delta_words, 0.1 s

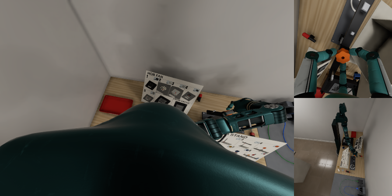R 536 627 172, 0 100 -1, -26 -1 -97, 39, tips 0 -28 152, 24 14 151, -24 14 151. Base. Camera 1691, 0 91 41, 100 0 0

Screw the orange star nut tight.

R right 1 ccw 25 close 1t500501500i499500500m501500501 B500500500
